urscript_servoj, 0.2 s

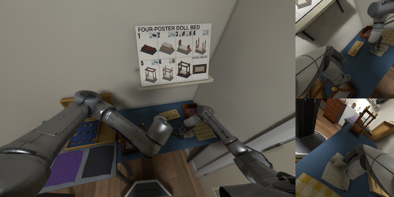R joints 14 37 -16 86 76 -87 -85, 507 -347 14, 0 -1 -100, -13 99 -1, 0, tips 19 48 130, 25 63 133, 6 61 132, -11 44 65. L joints 70 17 -96 129 27 -101 116, 414 -104 233, 0 0 -100, -98 19 0, 32, tips 15 -27 134, 25 -74 136, 7 -74 135, -11 -43 71. Torso joints 863. Base. Head -4 45. Camera 136 -7 784, 70 -5 -71, -7 -100 0
servoj([0.2505, 0.6521, -0.2729, 1.4989, 1.3258, -1.5105, -1.4787]) # right
rq_move(255) # right
set_thumb([0.019, 0.048, 0.130]) # right
set_index([0.025, 0.063, 0.133]) # right
set_middle([0.006, 0.061, 0.132]) # right
set_ring([-0.011, 0.044, 0.065]) # right
servoj([1.2269, 0.3023, -1.6718, 2.2553, 0.4742, -1.7678, 2.0197]) # left
rq_move(177) # left
set_thumb([0.015, -0.027, 0.134]) # left
set_index([0.025, -0.074, 0.136]) # left
set_middle([0.007, -0.074, 0.135]) # left
set_ring([-0.011, -0.043, 0.071]) # left
set_torso([0.863])
set_base([0.000, 0.000, 0.0000])
set_head([-0.0687, 0.7848])

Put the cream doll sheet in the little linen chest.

servoj([0.2520, 0.6538, -0.2732, 1.4859, 1.3260, -1.5089, -1.4896]) # right
set_thumb([0.019, 0.057, 0.127]) # right
set_index([0.024, 0.056, 0.132]) # right
set_middle([0.006, 0.057, 0.131]) # right
set_ring([-0.011, 0.045, 0.062]) # right
servoj([1.2271, 0.3019, -1.6713, 2.2536, 0.4752, -1.7670, 2.0189]) # left
set_thumb([0.015, -0.026, 0.134]) # left
set_index([0.025, -0.074, 0.135]) # left
set_middle([0.007, -0.075, 0.135]) # left
set_base([0.000, 0.000, -0.0005])
